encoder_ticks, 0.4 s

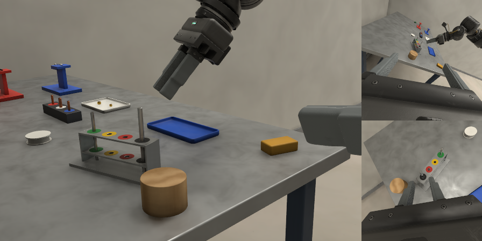R joints 97 18 -89 91 -70 -28 -36, 682 -76 144, 64 16 -76, 24 -97 0, 36. L joints 31 58 -3 111 -57 20 -95, 543 301 221, 48 -86 -20, -81 -52 28, 110. Torso joints 679. Camera 674 528 271, -2 -96 -29, -100 4 -4
3146,2256,1036,3086,1249,1726,1641,36,2399,2704,2010,3306,1398,2278,968,110,679

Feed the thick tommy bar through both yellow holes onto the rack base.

3144,2251,1036,3073,1251,1730,1631,36,2399,2704,2010,3306,1398,2278,968,110,679
